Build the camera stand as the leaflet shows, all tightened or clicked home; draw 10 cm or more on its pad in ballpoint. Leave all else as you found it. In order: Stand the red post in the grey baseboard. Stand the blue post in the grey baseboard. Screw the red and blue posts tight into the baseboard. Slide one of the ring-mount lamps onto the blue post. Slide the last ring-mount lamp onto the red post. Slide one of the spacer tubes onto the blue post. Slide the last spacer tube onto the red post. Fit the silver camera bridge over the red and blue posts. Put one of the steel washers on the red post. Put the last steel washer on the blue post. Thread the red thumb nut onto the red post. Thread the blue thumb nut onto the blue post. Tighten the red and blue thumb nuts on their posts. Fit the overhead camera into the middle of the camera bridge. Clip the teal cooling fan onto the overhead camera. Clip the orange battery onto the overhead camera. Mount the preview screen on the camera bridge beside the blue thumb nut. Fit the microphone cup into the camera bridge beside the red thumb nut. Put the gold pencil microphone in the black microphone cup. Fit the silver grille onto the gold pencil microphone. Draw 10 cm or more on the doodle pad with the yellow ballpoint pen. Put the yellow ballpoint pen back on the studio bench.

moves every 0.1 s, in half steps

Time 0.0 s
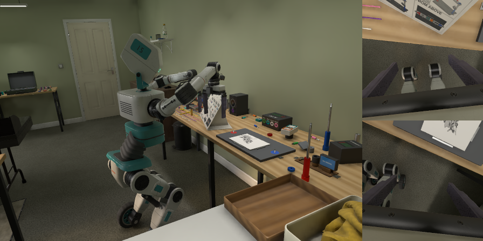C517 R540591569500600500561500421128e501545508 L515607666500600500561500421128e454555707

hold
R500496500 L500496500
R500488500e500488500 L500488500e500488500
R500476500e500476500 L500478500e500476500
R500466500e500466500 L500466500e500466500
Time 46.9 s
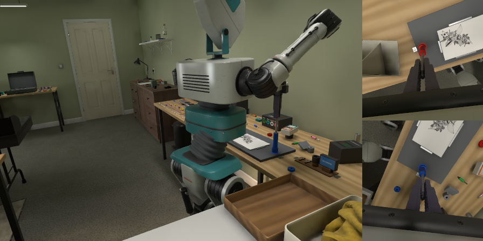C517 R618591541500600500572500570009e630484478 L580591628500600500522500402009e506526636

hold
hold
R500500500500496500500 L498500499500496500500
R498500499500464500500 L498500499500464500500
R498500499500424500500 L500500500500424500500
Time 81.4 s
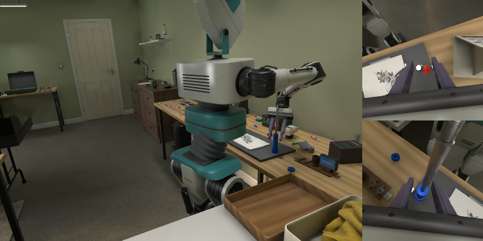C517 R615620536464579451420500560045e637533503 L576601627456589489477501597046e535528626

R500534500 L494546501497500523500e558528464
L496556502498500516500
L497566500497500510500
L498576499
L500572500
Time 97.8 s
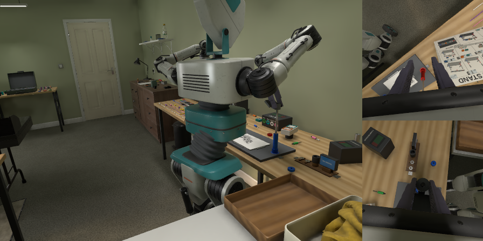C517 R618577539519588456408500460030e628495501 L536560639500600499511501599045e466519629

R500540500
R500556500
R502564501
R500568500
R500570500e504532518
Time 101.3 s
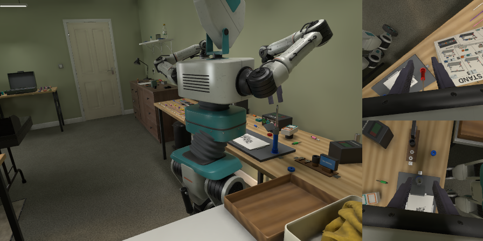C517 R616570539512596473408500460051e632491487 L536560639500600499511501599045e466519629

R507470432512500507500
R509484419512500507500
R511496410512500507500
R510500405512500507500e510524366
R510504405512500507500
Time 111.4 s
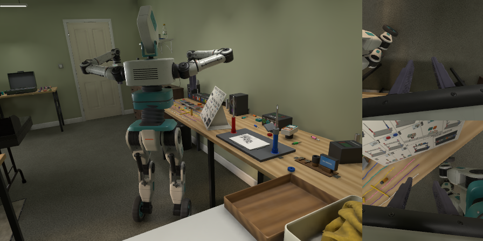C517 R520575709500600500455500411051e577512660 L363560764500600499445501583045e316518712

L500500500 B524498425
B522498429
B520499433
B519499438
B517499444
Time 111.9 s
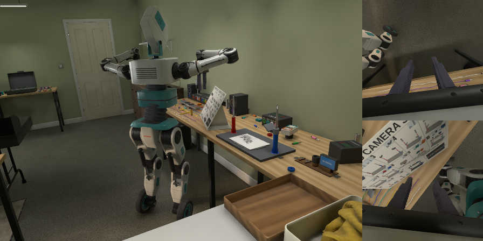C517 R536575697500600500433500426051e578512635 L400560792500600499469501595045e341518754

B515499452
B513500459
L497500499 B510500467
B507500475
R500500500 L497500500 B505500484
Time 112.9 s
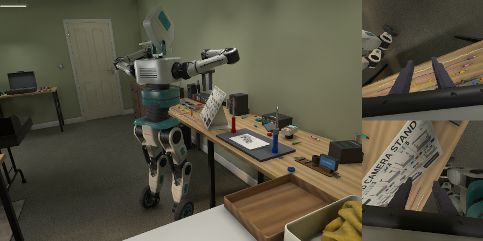C517 R544575688500600500422500438051e576512621 L424560803500600499484501599045e360519775

hold
hold
L512506499502508499513
L526514498500516497500
L542522496502526496500
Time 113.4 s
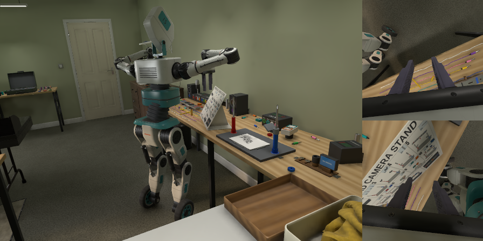C517 R544575688500600500422500438051e576512621 L428562803501600500492500600046e361518776

L554526495504532495500
L559530495504536495500
L559530495505536494500
L559530495505536494500
L561530494506538495500
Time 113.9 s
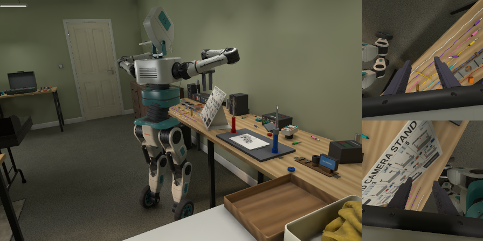C517 R544575688500600500422500438051e576512621 L444571802506600503526496596058e368517780

L561532494506538495500
L559532495506536495500
L559530495506536495500e531492514
L559530495508536494500
L559530495508536494500
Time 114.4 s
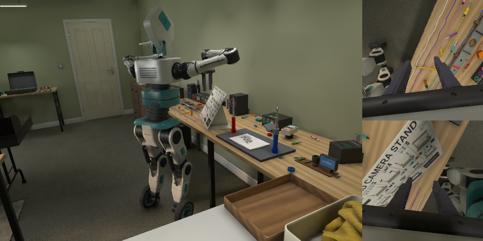C517 R544575688500600500422500438051e576512621 L461579800512599506558488581058e377516785

L558530494508536497500
L561530494508536497500
L561530494509536496500
L559530495509536496500
L559530495509536496500
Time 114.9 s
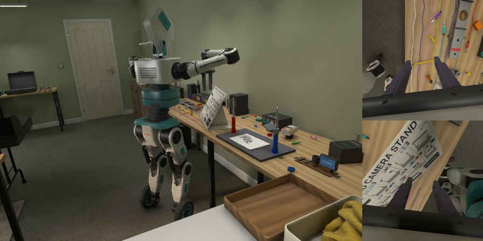C517 R544575688500600500422500438051e576512621 L477588799517598509581481555058e389517790

L559530495510536497500
L559530495510536497500e547502509
L561530494510536497500
L559530495512534499500
L558532494512534499500
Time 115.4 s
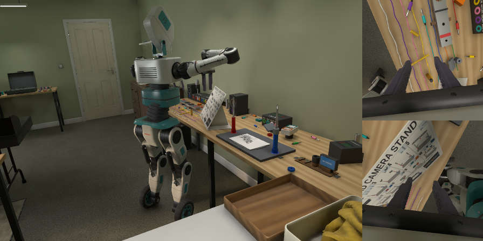C517 R544575688500600500422500438051e576512621 L494596797522597512594476522058e403519792

L559530495513536498500
L559530495513536498500
L559530495513534498500
L558530494513534498500
L560530493514536499500
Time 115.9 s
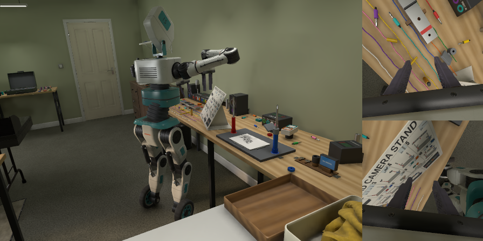C517 R544575688500600500422500438051e576512621 L510605796528595515596474487058e417523792

L561530494514536499500
L559530495514534499500
L559528495514534499500
L558530494516534501500
L559530495516534501500
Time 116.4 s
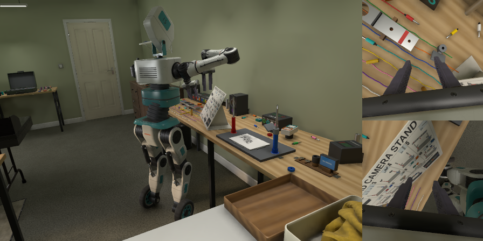C517 R544575688500600500422500438051e576512621 L526613794533593518585479452058e431528790

L559530495516532501500
L559530495517532500500
L561530494517534500500
L559528495517534502500
L558530494517532502500
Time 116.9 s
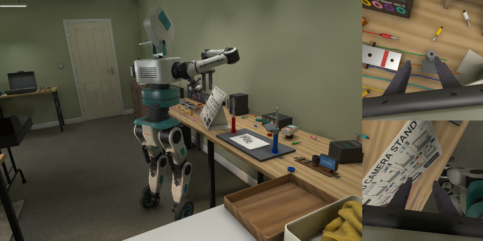C517 R544575688500600500422500438051e576512621 L541621793537590520568488428058e445535784

L558528494517532500500
L554526495517530500500
L540520497514522502500
L529514498510516500500
L514508499
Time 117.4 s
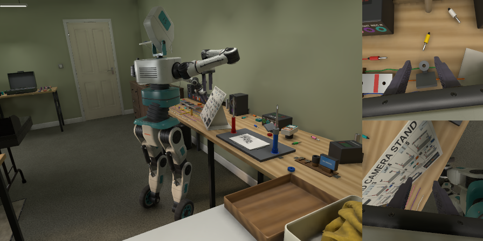C517 R544575688500600500422500438051e576512621 L554628792542588523548500412058e456541776

hold
hold
hold
L500520500
L500544500501498502500
L500558500
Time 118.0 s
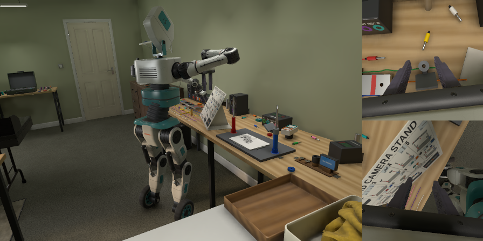C517 R544575688500600500422500438051e576512621 L554632792542588523548500412058e457544775

L500556500500498500500
L500546500
L500534500
L500518500
hold
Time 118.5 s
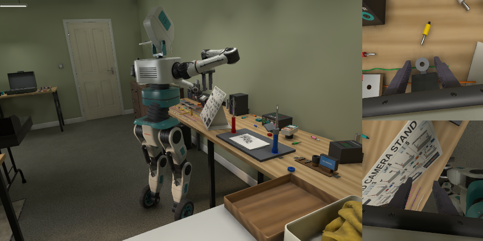C517 R544575688500600500422500438051e576512621 L554643792541588523549500413058e459551771

hold
L500498500500500500460
L500498500500500500460
L500500500500500500460
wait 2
L500500500500500500461
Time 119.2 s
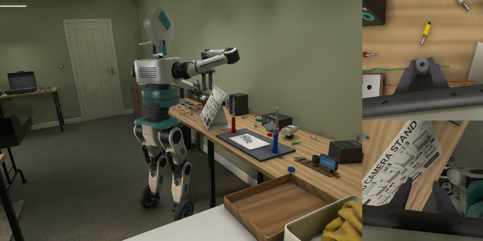C517 R544575688500600500422500438051e576512621 L554643792542588524549500413031e459551771

hold
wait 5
L500478500
L496456501500498500500
L474444502497496502500
L450444503492494506500
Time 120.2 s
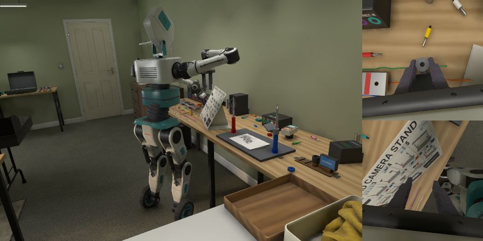C517 R544575688500600500422500438051e576512621 L552635792541588524550500414031e456545775

L428442507489492508500e446438548
L415440507488490511500e439438546
L408440507488488511500e430444543
L406440506488488511500
L406438506487490512500
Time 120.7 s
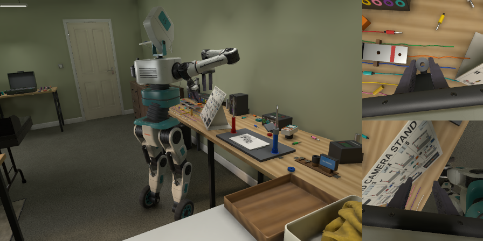C517 R544575688500600500422500438051e576512621 L532621794533593519558497418031e438530787

L409440506487490512500
L409440506487488512500
L406440506490488513500
L406438506490488513500
L408438507490488513500
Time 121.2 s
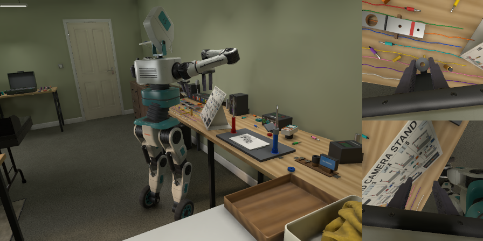C517 R544575688500600500422500438051e576512621 L505602795520597512567495426031e418519792

L408440507490488513500
L408440507490488513500e436468496
L406438506491488514500
L406438506491488514500
L409440506491488514500
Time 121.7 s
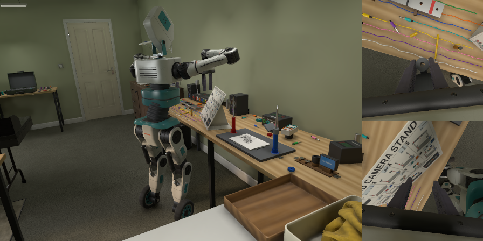C517 R544575688500600500422500438051e576512621 L482587797509599506575497434031e399511790

L418444507491488514500
L435456504493492510500
L455470504495494506500
L476484501
hold
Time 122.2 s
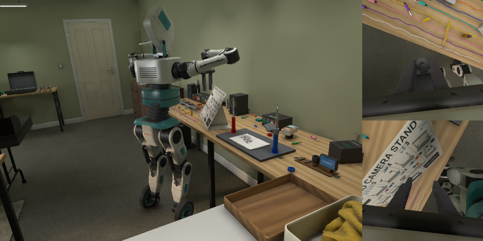C517 R544575688500600500422500438051e576512621 L464575798501600500580500440031e390510788

hold
hold
B499500502
B498500508
B495500517
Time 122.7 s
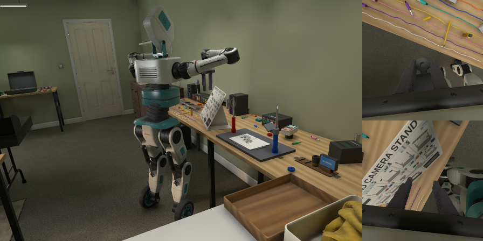C517 R544575689500600500422500437051e576512622 L463575798500600500581500441031e388509787

B492500525
B490500534
R498500501 L497500499 B488499542
L498500501 B485499549
B483499555
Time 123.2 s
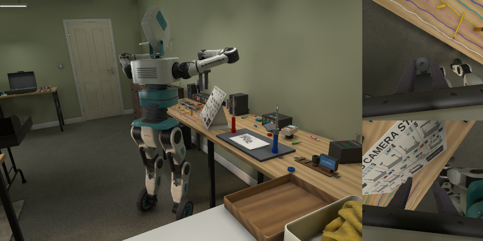C517 R537575697500600499432500427051e579512635 L442575794500600500588500453031e369510772

L497498499 B482499562
B480499567
B479499572
B478499575
B477498578
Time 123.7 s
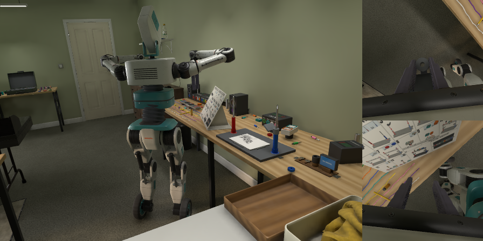C517 R521575710500600499453500412051e577512660 L404575778501600500597500477031e339510739

B476498580
R500500500 L500500498500500502500 B475498581
B476498581
B476498580
B477498578
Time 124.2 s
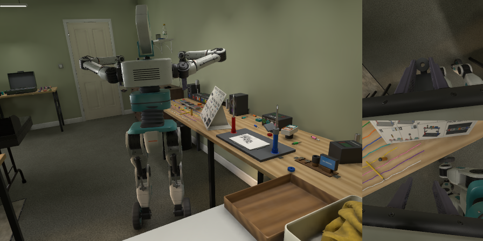C517 R499575718500600500483500402051e568512688 L366575747500600501600500508031e317510690

B478499575
B479499572
B480499567
B482499562
L502498501 B484499555
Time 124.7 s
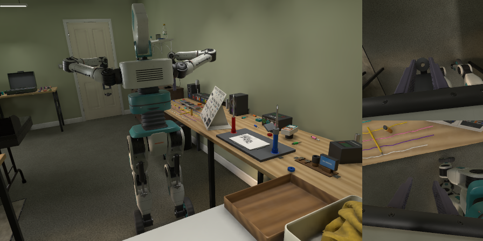C517 R479575720501600500509500400051e553512710 L343575713500600501594500534031e311510644

L501500503 B485499548
R502500501 B487499541
L502500501 B490500534
B493500525
B495500516
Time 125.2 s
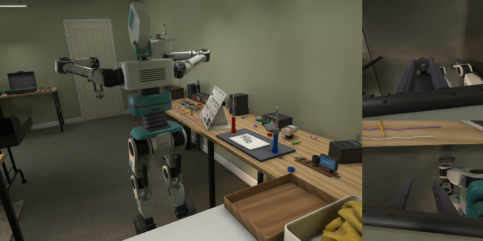C517 R468575718500600500523500403051e542512719 L335575693499600501588500547031e313510619

R502500501 L501500503 B498500508
B497500502
B491500500
B482500500
B474500500
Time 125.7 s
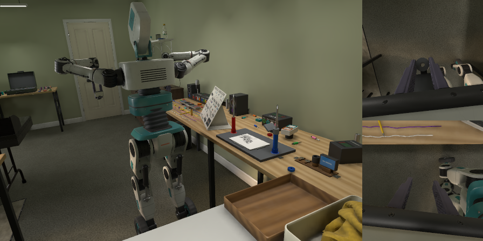C517 R469575715501600500525499403051e543512716 L336575687500600500587500549031e315509614

B466500500
B459500500
B452500500
B446500500
B441500500
